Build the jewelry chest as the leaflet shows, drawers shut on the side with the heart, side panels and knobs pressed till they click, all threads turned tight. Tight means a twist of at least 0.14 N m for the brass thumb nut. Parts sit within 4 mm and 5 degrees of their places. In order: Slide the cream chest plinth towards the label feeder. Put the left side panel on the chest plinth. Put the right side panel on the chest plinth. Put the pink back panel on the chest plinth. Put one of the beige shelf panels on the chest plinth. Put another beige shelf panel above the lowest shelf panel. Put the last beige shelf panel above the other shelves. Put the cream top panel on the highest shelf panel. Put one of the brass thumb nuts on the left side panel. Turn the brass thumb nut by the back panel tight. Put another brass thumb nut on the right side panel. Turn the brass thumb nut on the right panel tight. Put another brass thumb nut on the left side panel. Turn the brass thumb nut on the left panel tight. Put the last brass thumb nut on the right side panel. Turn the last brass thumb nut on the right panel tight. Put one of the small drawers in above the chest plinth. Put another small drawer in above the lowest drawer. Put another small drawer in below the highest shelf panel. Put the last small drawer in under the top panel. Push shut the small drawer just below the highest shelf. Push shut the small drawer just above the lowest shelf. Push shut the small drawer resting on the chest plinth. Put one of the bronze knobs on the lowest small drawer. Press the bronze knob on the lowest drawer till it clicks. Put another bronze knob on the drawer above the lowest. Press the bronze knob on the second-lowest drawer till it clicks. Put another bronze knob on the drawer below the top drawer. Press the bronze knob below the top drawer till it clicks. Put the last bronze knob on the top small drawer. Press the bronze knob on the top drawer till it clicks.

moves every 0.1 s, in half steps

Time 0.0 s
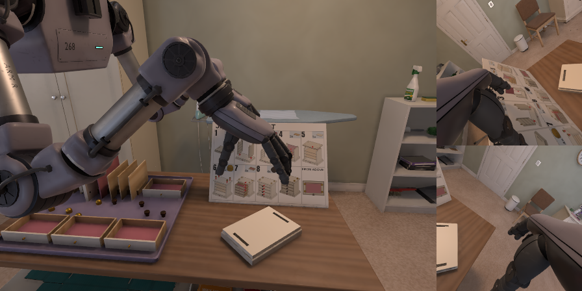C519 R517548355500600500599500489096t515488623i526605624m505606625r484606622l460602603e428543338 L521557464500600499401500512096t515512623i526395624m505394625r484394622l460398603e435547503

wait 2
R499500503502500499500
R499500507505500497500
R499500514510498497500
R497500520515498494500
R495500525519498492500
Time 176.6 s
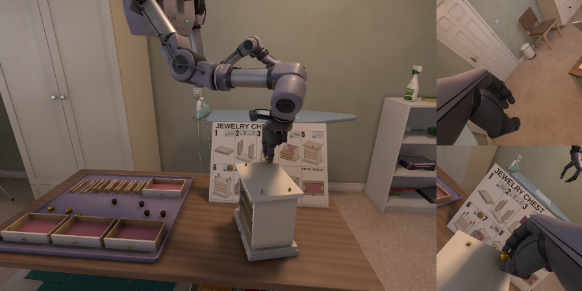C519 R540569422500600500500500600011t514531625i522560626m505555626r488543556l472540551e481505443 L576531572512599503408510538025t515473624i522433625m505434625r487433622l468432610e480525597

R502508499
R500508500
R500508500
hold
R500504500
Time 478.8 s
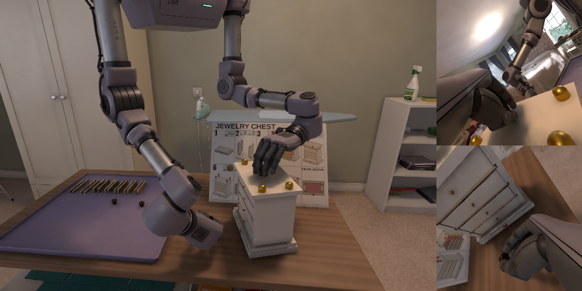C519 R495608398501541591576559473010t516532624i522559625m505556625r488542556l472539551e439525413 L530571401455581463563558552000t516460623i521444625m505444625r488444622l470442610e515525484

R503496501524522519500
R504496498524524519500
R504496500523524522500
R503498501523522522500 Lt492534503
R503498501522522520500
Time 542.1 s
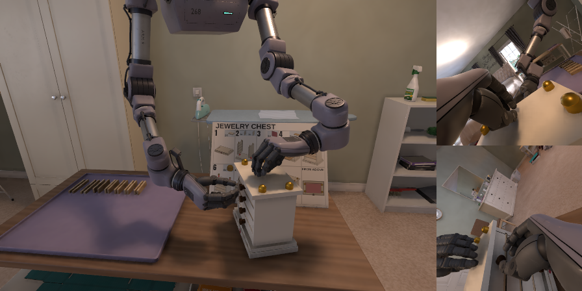C519 R511583399599501516515534407017t515531624i522563625m505562625r489541566l473538560e433525472 L530571402443582490580558513001t516460623i521444626m505444625r488444622l470442610e553507472

Rt500504500i500496500m500495500
Rt500504500i500496500m500495500
Rt500504500i500496500 Lt492529503
Rt501507498i500497499m500496498l500500499
Rt500501500i500499500m500499500l500499500
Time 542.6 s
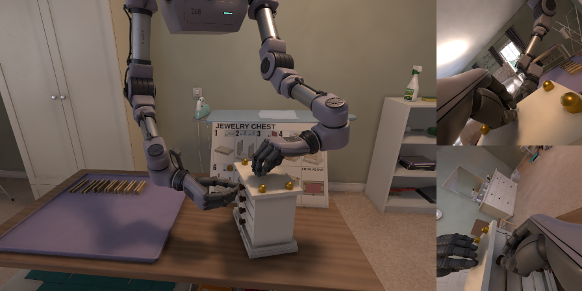C519 R511583399599501516515534407002t516539624i521557625m505555625r489541566l473538559e433525472 L530571402443582490580558513000t516459624i521444626m505444625r488444622l470442610e553507472

Rt500502500i500499500m500499500
R502502508t500508498i500496499m500497499r500500498l500500499 Lt492530503
R503506514t500499500i500501500m500501500r500499500l500501500
R506506515i500500501
R509502509i500501501l500500501 Lt492531503
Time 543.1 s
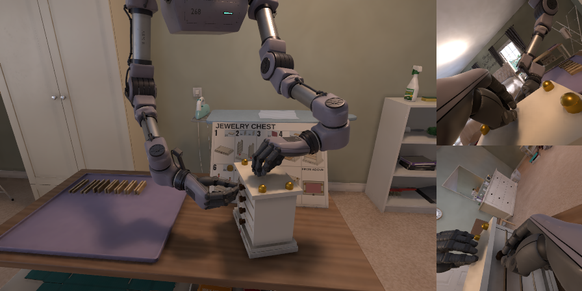C519 R512584401599501516515534407003t515539624i521557626m505555625r489540566l473538559e434525473 L530571402443582490580558513000t516459624i521444626m505444625r488444622l470442610e553507472

R514498504r500500501
R518494504
R523494506
R527492508
R527494508 Lt491530502
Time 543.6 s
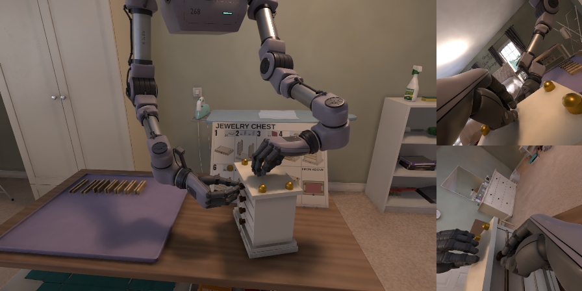C519 R513583401599502515514535407003t515538624i521555625m505556625r489540566l473538560e435525475 L530571402443582490581558513002t516460624i521444626m505444625r488444622l470442610e553507472

hold
Ri500502501 Lt491529502
Lt491528503
R523496508t500498500i500506501m500503500 L498512505t491533502i500496499m500496500r500496500l499496500
R512500505t500494500i501510501m500506500 L500494504t491537502i501493500m500493501r499492500l499495500
